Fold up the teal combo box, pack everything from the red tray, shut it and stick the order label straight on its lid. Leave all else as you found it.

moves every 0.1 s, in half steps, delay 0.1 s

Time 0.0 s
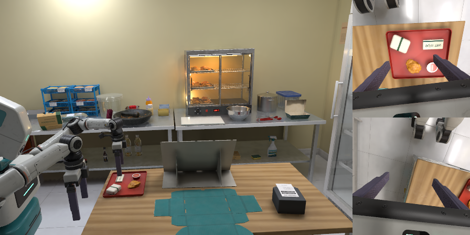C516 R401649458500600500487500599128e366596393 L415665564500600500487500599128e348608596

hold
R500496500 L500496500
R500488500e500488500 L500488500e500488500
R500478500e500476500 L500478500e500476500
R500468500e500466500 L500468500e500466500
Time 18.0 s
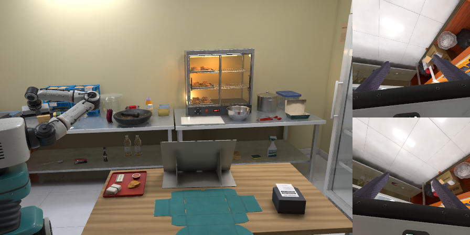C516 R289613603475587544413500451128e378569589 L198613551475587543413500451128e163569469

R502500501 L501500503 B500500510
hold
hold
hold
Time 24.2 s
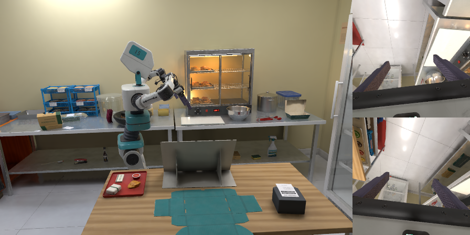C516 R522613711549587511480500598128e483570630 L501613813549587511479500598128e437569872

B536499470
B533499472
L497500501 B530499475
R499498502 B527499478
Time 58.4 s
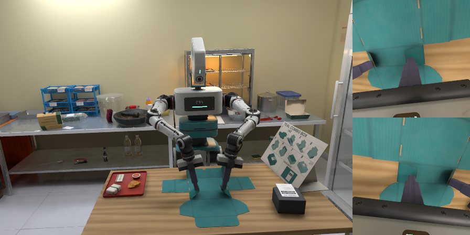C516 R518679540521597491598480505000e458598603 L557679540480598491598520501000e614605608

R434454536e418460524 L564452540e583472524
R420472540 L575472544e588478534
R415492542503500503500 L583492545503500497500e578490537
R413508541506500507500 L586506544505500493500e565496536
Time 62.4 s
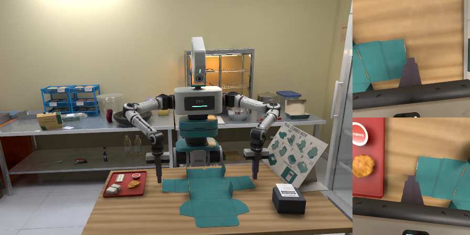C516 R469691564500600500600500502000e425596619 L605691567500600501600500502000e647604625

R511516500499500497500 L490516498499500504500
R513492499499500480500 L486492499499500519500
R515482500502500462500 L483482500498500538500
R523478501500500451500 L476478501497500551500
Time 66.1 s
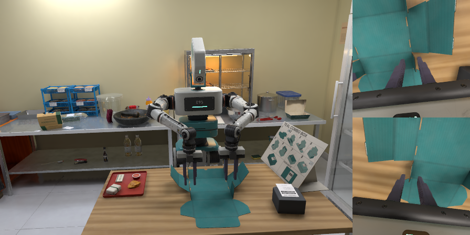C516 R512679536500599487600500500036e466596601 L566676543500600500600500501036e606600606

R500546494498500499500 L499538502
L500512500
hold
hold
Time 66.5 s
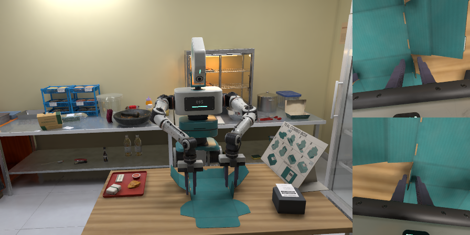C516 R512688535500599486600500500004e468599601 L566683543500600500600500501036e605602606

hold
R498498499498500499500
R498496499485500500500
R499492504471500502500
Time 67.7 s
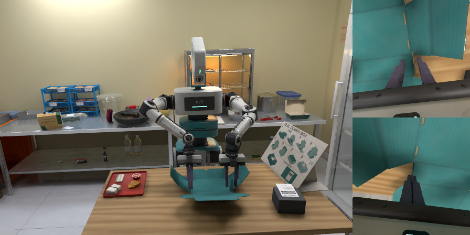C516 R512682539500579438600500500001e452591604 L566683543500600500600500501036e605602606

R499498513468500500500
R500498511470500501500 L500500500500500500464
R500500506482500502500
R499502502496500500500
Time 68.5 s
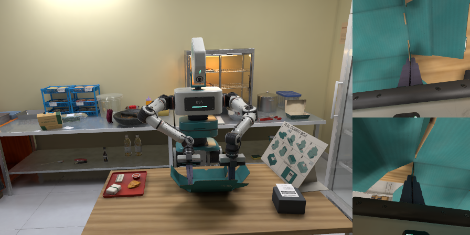C516 R512681542501561421600500500001e450597605 L566683543500600500600500500001e605602606

hold
hold
hold
hold
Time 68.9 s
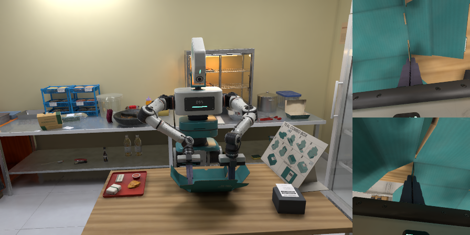C516 R512681542501562421600499501020e450597605 L566683543500600500600500500001e605602606

hold
R499494502502502501500 L500500500497500501500
R500470528508502501500 L501500503485500500500
R500446554513498501540e479446509 L502498507470500499500
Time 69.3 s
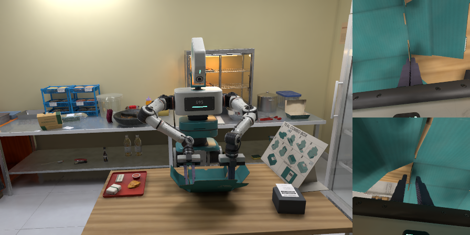C516 R512679544500564423600500500026e449595605 L566683543500600496600500500001e609601606

R500442565515490506540 L503500514464500499500
R499452562518482514540 L500500515464500499500
R500468554519466523540 L499502514464500499500
R501480548518452531540e481438521 L499504514464502499500
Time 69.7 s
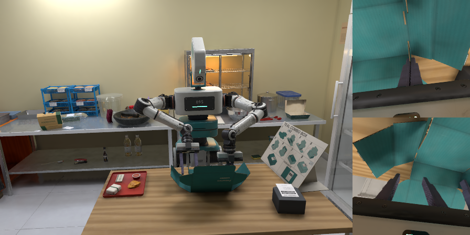C516 R512668557505573432598508516066e444582609 L566683546501595468600499501001e623597610

R500488545517446534540e488440521 L500506515464502499500
R500490545517446534540e481460521 L500506515464500499500
R499490547517446533526e484468519 L500508515465500497500
R500490545517444533500e495460517 L499510514465502497500
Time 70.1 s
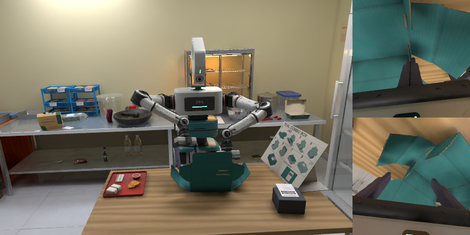C516 R512666568511582444579527555127e440572613 L566683549502582443600499501001e630599613

R500490545517444534500e497472512 L499512513465502497500
R501490546518444535500e499480508 L501512513467500496500
R501490546519444533500e512472507 L501510509480500496500
R501490546517444533500
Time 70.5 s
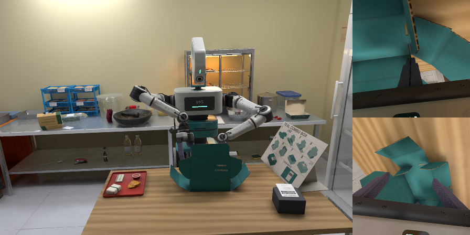C516 R512663578509591461540533585127e441565615 L565684552501566425600499500001e631606614

R500490545517446534500
R500490543515448532500
R500494528511466521500
hold
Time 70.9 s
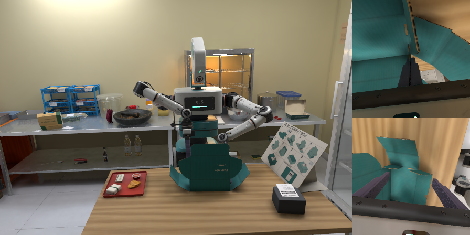C516 R512661587500596472501528596127e446561615 L565684552501567426600499500001e631605614

R500500500502498501500
hold
hold
R501524503496502500500
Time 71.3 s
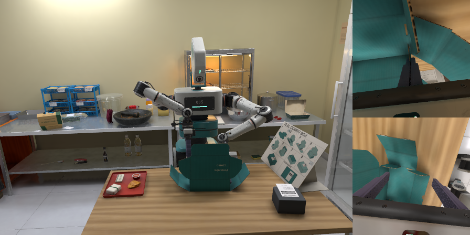C516 R512661587500596473500527596127e446561615 L565684552501567426600499500001e631605614

R504546506493504502500
R505554509491504501500e530518479
R506552507492502499500e529520481
R505552509492502499500
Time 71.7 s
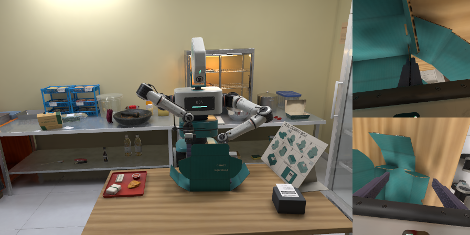C516 R513672588499594467502533594127e452565611 L565684552501567426600499500001e631606614

R504552506492502499500
R503552499489502500500e516552476
R499546487485500500500e506560479
R496508455489496500500e476538495
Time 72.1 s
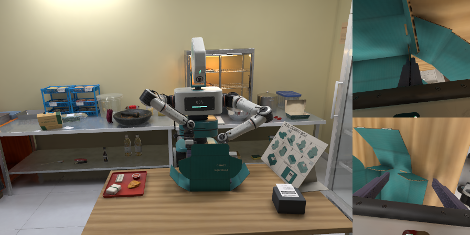C516 R513683588499591459503541591127e456575606 L565684552501567426600499500001e631606614

R492472426498494499500e453508511
R492468432511496500500e464492514
R496482449519498501500e486490508
R500496457530498501500
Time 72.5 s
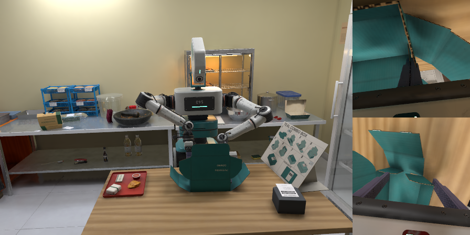C516 R512678575499594465500535594127e449576608 L566684552502567426600499501001e631606614

R500502461535500499500
R501508475529500498500
R504508491516500498492
R501506496509500499500
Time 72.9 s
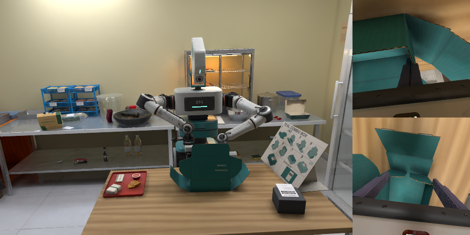C516 R512678570500599485500515599127e450579607 L566684552502567426600499502001e631606614

R500506494511500500485
R501504492513500501500
R501504492511500500500
R501508503509498499500
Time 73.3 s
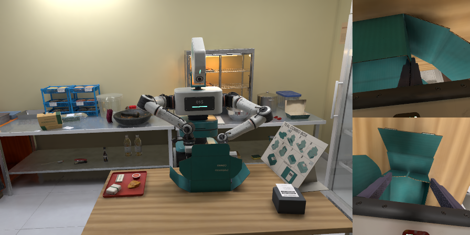C516 R512677568499600491500509600112e452580606 L566684552502567426600499502001e631606614

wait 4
L498504499
L498500499500504496527
hold
hold
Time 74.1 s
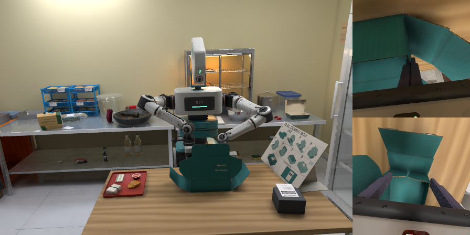C516 R512677568500600491500509600112e451580606 L566684552502567426600499501001e631605614

L498502499499502497500
hold
hold
L502502501501500498500
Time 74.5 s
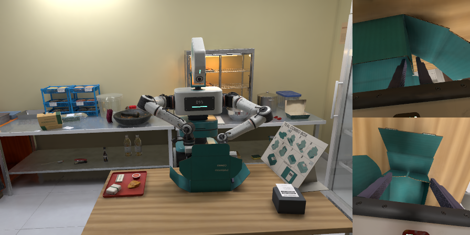C516 R512677568500600491500509600112e451580606 L565684552502566425600498500028e631606614

L504504517513500501500
L507506533525500503500
L509506538531498503500
L506508539531498503486
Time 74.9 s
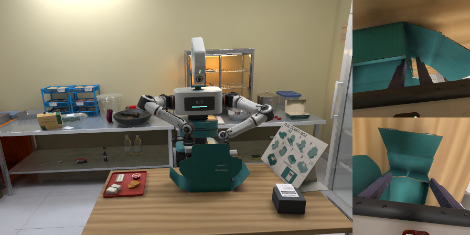C516 R512677568500600491500509600112e451580606 L567685558501577436600499501028e634603615

L499504523519500501500e502484501
L497502507506500500472e497488497
Re505508498
hold
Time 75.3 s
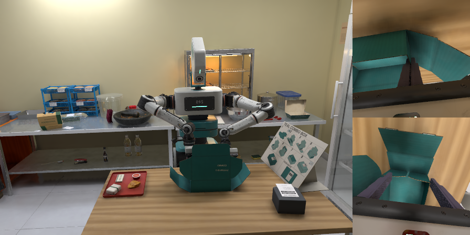C516 R512677568500600491500509600112e452581606 L566685561500582442600500501001e634600615

hold
hold
L503508499
R499510504502500501510 L503510499
R499502508494500500500
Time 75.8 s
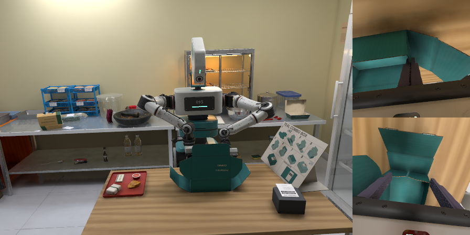C516 R512677568500600491499509600112e452580606 L566685561500582442600500501001e633600615

R500490511487500501500
R496452505489500500500 L503510499
R488422497498500499470e479454522
R474432490
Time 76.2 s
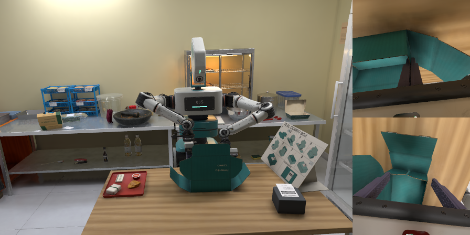C516 R511668569500599484500516599122e448573609 L566685561500582442600500501001e633600615

R459460484502498501460
R448478480500500500460
R443482480500502500460
R443488482503506499471
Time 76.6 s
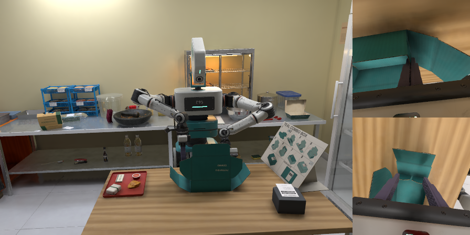C516 R500661565501599484500516599048e439571614 L566685561500582442600500501001e634600615

R448492486505514493500
R457498490511534483500e460510521
R466502493517550474500e460516521
R469504497518558471500e456522524
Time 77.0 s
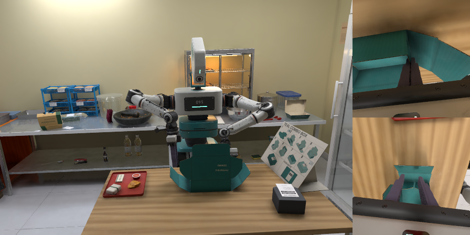C516 R491660563510599491524507597040e430574618 L566685561500582442600500501001e633600615

R470506499518558471500e455526527
R470506499518558471500e456524530
R470506499518558471500
R468506498518558471500
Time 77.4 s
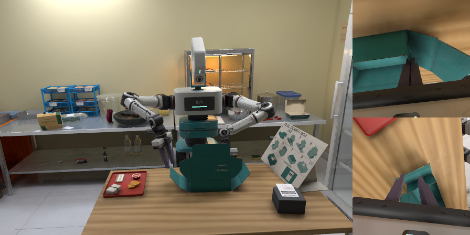C516 R484661563529595495563484576040e421580625 L566685561500582442600500501001e633600615

R470508499518558471500
R473508498518558471500
R475510499518558471500e461524545
R478512500516558470500e465518544
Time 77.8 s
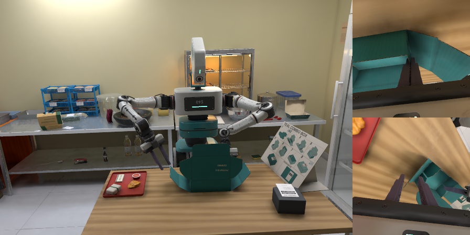C516 R478662563547588490583459539040e412586634 L566685561500582442600500501001e633600615

R483522500515554472500
R492550499512534481500
R503580499505512493500
R526592499
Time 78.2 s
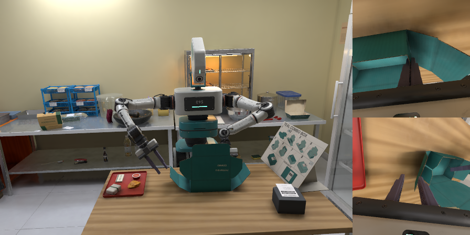C516 R476673563556581484583445512040e408592638 L566685561500582442600500501001e633600615

R541582499
R530550499e517512479
Re505500493
hold
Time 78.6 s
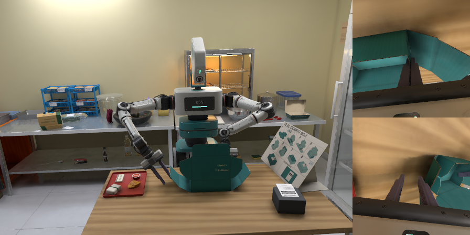C516 R482684563556581484583445513040e412595633 L566685561500582442600500501001e633600615

hold
R515484500500502504500
R531464497501502509524
R539454498501504520500
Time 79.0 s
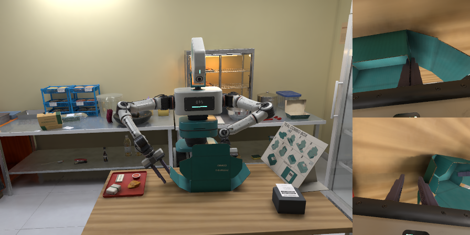C516 R485680563553583483585448512040e413592631 L566685561500582442600500501001e633600615

R543454500501506530500e531448469
R556456498499506536500e550448455
R571464500499508536500
R579478501499508534500
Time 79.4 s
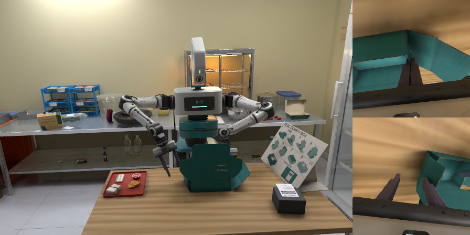C516 R497671563530593480595471508064e424580622 L566685561500582442600500501001e633600615

R575494501500508532500
R559510502501508530500
R542518502502508529500
R533524502500506528500e597488467
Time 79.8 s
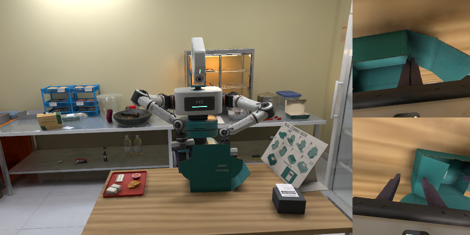C516 R509671564505598479600495502064e447572610 L566685561500582442600500501001e634600615

R527532502501504526500
R523540501500504522500e572526475
R517550500498504516492e549544478
R499556497481504510500e517546485
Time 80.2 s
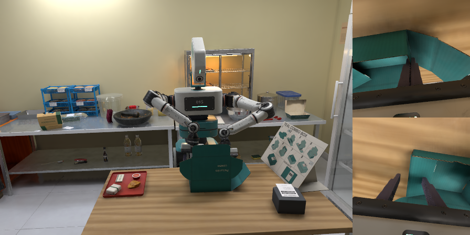C516 R515679564488597478599512499064e463576604 L566685561500582442600500501001e633600615

R483552493464502503474e481544493
R483538493454496493500e456554498
R488524491448492486473e445560502
R497514492451490483500e446562507
